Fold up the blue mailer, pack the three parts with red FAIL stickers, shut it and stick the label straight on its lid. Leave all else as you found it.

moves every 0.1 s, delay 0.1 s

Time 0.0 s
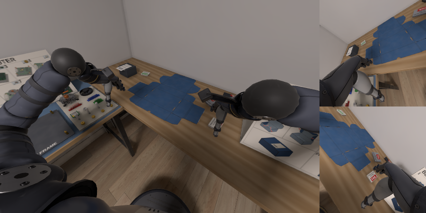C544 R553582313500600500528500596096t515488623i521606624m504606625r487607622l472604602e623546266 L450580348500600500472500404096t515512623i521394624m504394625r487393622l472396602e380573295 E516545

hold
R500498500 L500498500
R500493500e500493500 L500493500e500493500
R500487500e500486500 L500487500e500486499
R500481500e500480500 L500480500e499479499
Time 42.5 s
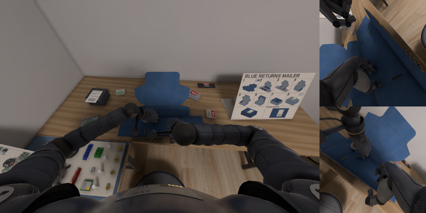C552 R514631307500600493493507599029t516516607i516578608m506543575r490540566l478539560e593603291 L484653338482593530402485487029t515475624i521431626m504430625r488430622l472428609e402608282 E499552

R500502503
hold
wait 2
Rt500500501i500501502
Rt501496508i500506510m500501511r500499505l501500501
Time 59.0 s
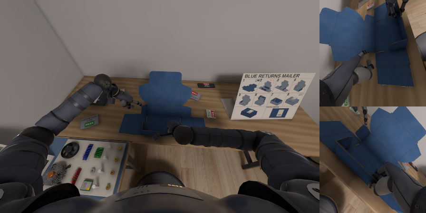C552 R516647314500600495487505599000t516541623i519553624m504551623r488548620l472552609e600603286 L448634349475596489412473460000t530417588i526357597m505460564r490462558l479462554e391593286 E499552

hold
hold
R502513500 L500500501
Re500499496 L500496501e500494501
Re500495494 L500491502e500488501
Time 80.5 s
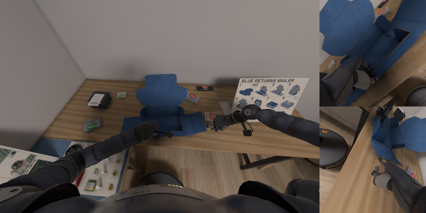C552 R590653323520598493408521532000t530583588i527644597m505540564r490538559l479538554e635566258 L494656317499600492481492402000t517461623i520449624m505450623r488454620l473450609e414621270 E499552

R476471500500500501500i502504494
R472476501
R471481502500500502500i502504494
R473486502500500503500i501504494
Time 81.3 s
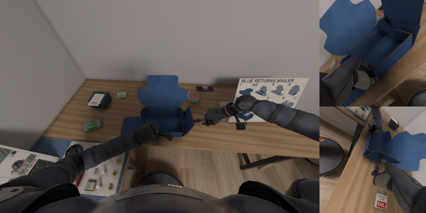C552 R573639323517598495407518532000t530583588i527646594m505540564r490538559l479538554e635565261 L494656317499600494481494402000t517461623i520449624m505450622r488454619l473450609e414622270 E499552

Ri499504493
R502501502 L499506499t502474488i499515493m500505497
R510504503499499500500i501504494 L499503500t501491497i499505498m501502499r500501500
R518508504499499499500i503504494 L499500499t500501500i499499500m501499500r500499500l500499500
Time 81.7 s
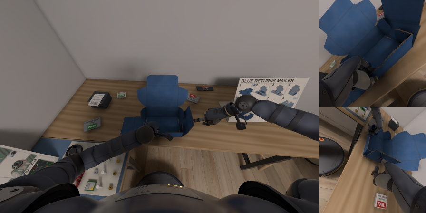C552 R575640323517598494407518532000t530583588i526648592m505540564r490538559l479538554e635565261 L494656317499600493481493402000t518462623i524449624m505451622r488454620l473450609e414622270 E499552

R523510505499499498500i504504494 L501499498499497500500t499501499i497498500m501497500r500497500l500497500
R522509504499499498500i504503495 L501498496500494500500t499502499i500497500m501496500r500496500l500496500
R513505502i503501499 L501494493500495500500t499503499i500496500m501495500r500495500l500495500
R504502500500500499500i500498502 L500489491t499512501i500485500m500485502r500485501l500484500
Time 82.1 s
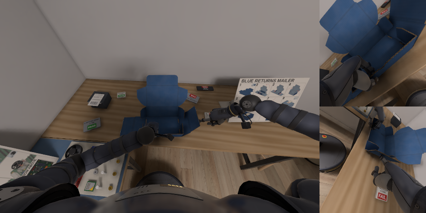C552 R583643325520598493407521530000t530583588i530650587m505540564r490538559l479538554e635565259 L494654314499600493487493401006t517466622i521444625m506446623r488449620l473445609e415623268 E499552

R500500500i497495507 L500479493t498517502i499480501m499485502r500481501l499481501
Ri494489513 L499471496500502500500t499513502i500484501m499484502r500484501
Ri496493509 L496471502501507499500m499490501r500489501l501490500e493490513
Ri499497504 L493476507501513499500m499494501r500492501l501494499
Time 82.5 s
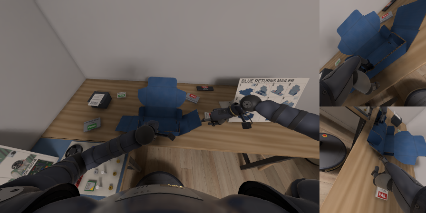C552 R583643325520598494407521531000t530583588i525641599m505540564r490538559l479538554e635565259 L493644313500600494483494402038t515480624i521426626m505429625r487431621l472427610e415621271 E499552

Ri501502498 L491483511502517498500
L490490512502519497500
L490493513502519497500m500499500
L491493514502518497500
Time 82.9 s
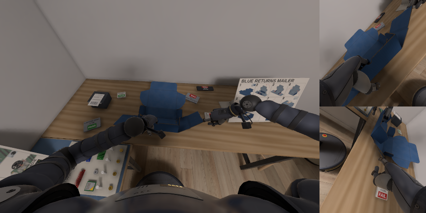C552 R583643325520598494407521531000t530583588i526643597m505540564r490538559l479538554e635565259 L490639318502600496457497410040t516481625i521426626m504426626r487426622l473423609e405614274 E499552

L491494514502518497500
L491493514502518497500
L490493513502518497500
L490493513502518497500
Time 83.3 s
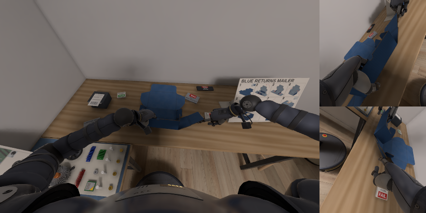C552 R583643325520598494407521531000t530583588i526643597m505540564r490538559l479538554e635565259 L485635325505600498432502427040t516481625i521426626m504426626r487426622l473423609e395606276 E499552

L490494514502518497500
L491495514502518497500
L491496514502518497500
L490498513502518497500
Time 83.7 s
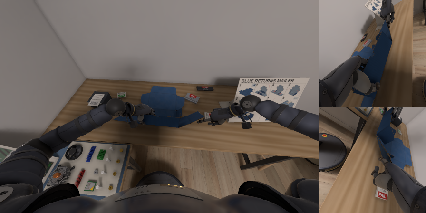C552 R583643325520598494407521531000t530583588i526643597m505540564r490538559l479538554e635565259 L482634330509600499417507445040t516481625i521426626m504426626r487426622l473423609e390599278 E499552

L490499513502518497500
L490500514502518498500t499500500
L491502514502519498500
L491503514502519497500t499499500
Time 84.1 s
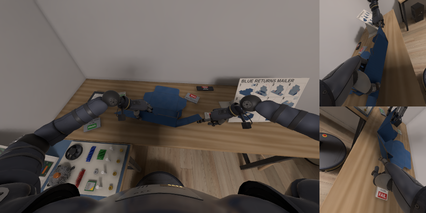C552 R583643325520598494407521531000t530583588i526643597m505540564r490538559l479538554e635565259 L478634336512599499406511469040t516481625i521426626m504426626r487426622l473423609e389595281 E499552

L491503514503518497500
L491504513503518497500
L491504514502519497500
L491504515502519497500t499499500
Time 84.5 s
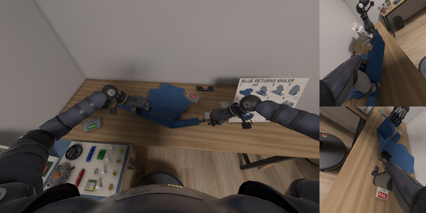C552 R583643325520598494407521531000t530583588i526643597m505540564r490538559l479538554e635565259 L474635343517598498401517499040t515481625i521426626m504426626r487426622l473423609e393595285 E499552

L491504514502519498500t498499499i500500499
L491504514503518498500
L491503514503518497500
L491503513502518497500
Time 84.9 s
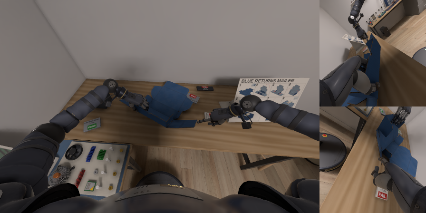C552 R583643325520598494407521531000t530583588i526643597m505540564r490538559l479538554e635565259 L470637348520598497405520523040t515480624i521426625m504426626r487426622l473423609e400595291 E499552

L492503511502516498500
L494502509502512499500i500500501
L497501505501507499500
hold
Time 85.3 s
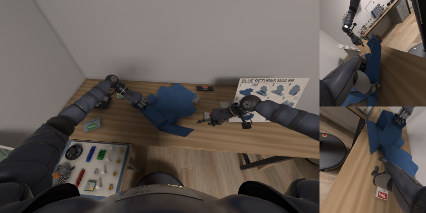C552 R583643325520598494407521531000t530583588i526643597m505540564r490538559l479538554e635565259 L468638352522597494411523540040t514481624i521425626m504426626r487426622l473423609e405593297 E499552

Lt500500501
hold
Li501500500
Lt501500500
hold
R500499499
Li499500500
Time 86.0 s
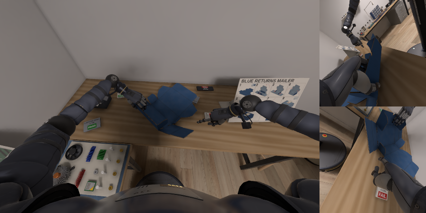C552 R583643324520598493407521531000t530583588i526643597m505540564r490538559l479538554e635565259 L468638352522597495411522540040t515481625i522425626m504426626r487426622l473423609e406593297 E499552

hold
hold
L495508495503493500500e484503487
L491517489507487500500
L489521485507484500500
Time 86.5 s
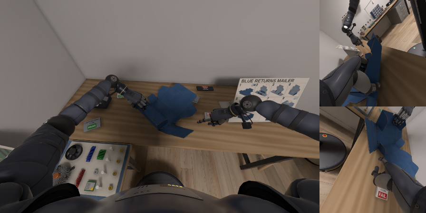C552 R583643324520598493407521531000t530583588i526643597m505540564r490538559l479538554e635565259 L467640351522598499408521535040t515481625i521425626m504426626r487425622l473423609e399595291 E499552

L491520486506483500500
L493519489504481500500
L495518492502481500500
L496517493501481501500
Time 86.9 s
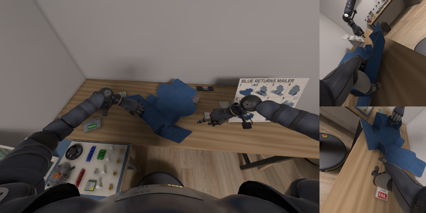C552 R583643324520598494407521531000t530583588i526643597m505540564r490538559l479538554e635565259 L463649346519597513402518508040t515481625i521425626m504426626r487425622l473423609e390599278 E499552

L497515494499481502500
L498512495497481503500
L500510496496482504500
L501507497495483505500
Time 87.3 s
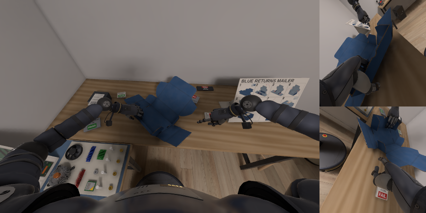C552 R583643324520598494407521531000t530583588i526643597m505540564r490538559l479538554e635565259 L462654344512598514403515483040t515481625i521425626m504426626r487425622l473423609e387599273 E499552

L501505498493483505500
L501502499492483506500
L502501499491483506500
L502500499491484506500
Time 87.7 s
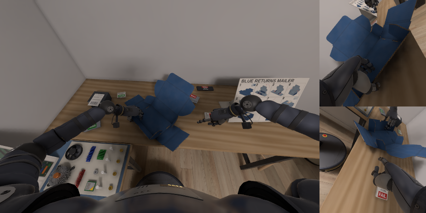C552 R583643324520598494407521531000t530583588i526643597m505540564r490538559l479538554e635565259 L462656343501600506409504458040t515481625i521425626m504426626r487425622l473423609e387600274 E499552

L502500500492485506500
L502499501495491504500
L501499500498497502500
hold
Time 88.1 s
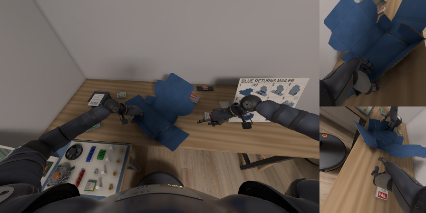C552 R583643324520598494407521531000t530583588i526643597m505540564r490538559l479538554e635565259 L462656343494600496418493444040t515481625i521425626m504426626r487425622l473423609e389600276 E499552

hold
L497500497t500495500i500505500m500505500r500505500l500504500
L495501494t500494500i500506500r500506500l500505500
L496501495i500506500m500505500l500505500
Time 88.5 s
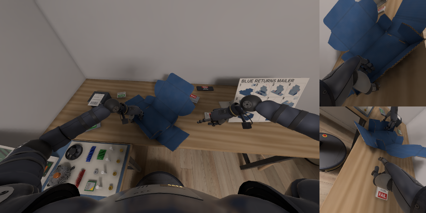C552 R583643324520598494407521531000t530583588i526643597m505540564r490538559l479538554e635565259 L461656341494600496418493444033t515478625i521429626m504429626r488429622l473427609e388600275 E499552

Lt500495500i500506500m500506500r500506500l500505500
Lt500495500i500506500m500505500r500506500l500505500
Lt500495500i500506500m500506500r500506500l500505500
Lt500495500i500506500m500506500r500506500l500505500
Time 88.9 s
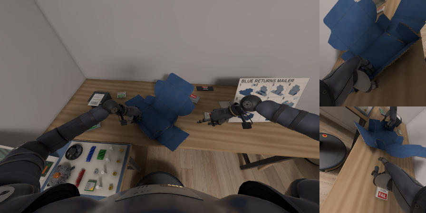C552 R583643324520598494407521531000t530583588i526643597m505540564r490538559l479538554e635565259 L461657341494600496418493444022t515473625i521435626m504435626r488435622l472432609e388600274 E499552

Lt500495500i500506500m500506500r500506500l500505500
Lt500495500i500506500m500506500r500506500l500505500
Lt499500500i500501500m500506500r500506500l500505500
Lt500493498i500506498m500502499r500506500l500508500
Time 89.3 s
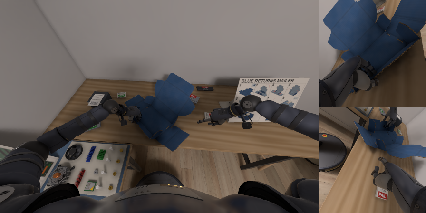C552 R583643324520598494407521531000t530583588i526643597m505540564r490538559l479538554e635565259 L461656341494600496418493444013t515469625i521440627m504441626r487443622l472439609e388600274 E499552

Lt502477492i500514495m500506497
Lt504464483i499521491m501509495
Lt505465482i499523490m501511495r500501499
Lt504472485i498523489m501510495r501508496l500501500
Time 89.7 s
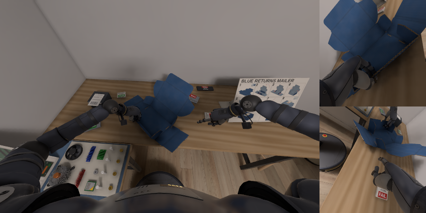C552 R583643324520598494407521531000t530583588i526643597m505540564r490538559l479538554e635565259 L461656341494600496418493444000t516458622i520443625m505444625r487447622l472445609e388600274 E499552

Lm500511495l500501500
L501504501r501507497l500502500
L503505503t503471484r501505498
L504506504
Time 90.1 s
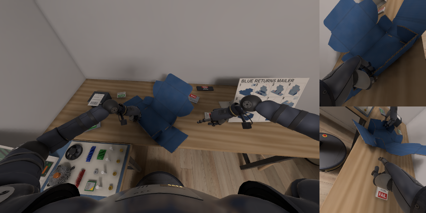C552 R583643324520598494407521531000t530583588i526643597m505540564r490538559l479538554e635565259 L462656342495600497418494444000t517459622i522445625m504447624r488450621l472446609e389600275 E499552

L505506504
L505506505
L506506505
L506506505
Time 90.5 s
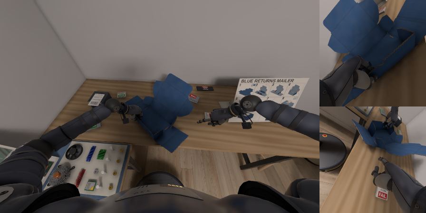C552 R583643325520598494407521531000t530583588i526643597m505540564r490538559l479538554e635565260 L464656344494600496417493444000t517458622i522446625m504448623r488450621l472447609e391601278 E499552

R500498501 L505505505
R500488501 L503501503
R497477501500500499500 L502497500499499500500t502472485i497521490m501507497r501505497
R487472502498501494500e498493510 L506496494500495500500
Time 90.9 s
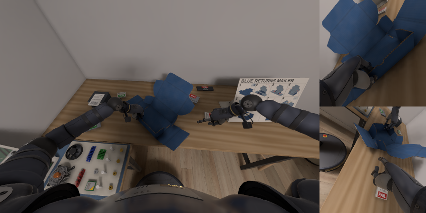C552 R582638324521598494407522530000t530583588i526643597m505540564r490538559l479538554e635563258 L465655345494600495418493444000t517458622i522445625m504447624r488450621l472447609e392601278 E499552

R475473502495502489500 L511497489500490500500
R468479503494502485500 L514500485500488500500
R466486503494502484500 L514500485500488500500
R466488504494502483500 L514501485500488500500e504508495
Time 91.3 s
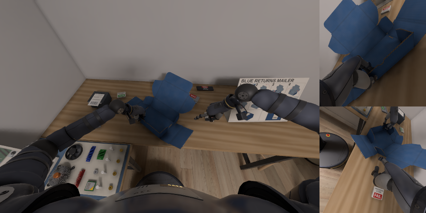C552 R573629325536592487413538531000t530583588i526643597m505540564r490538559l479538554e630564273 L470655340495600495426493433000t517458622i522445625m505447624r488450621l472447609e393604276 E499552

R466489504494502483500 L514500486500488500500e506508495
R466489503494503484500 L514500485500488500500
R467490503494503485500 L514500485500488500500t501473486i498522489m500507496
R472492502495502486500 L514500485500489500500
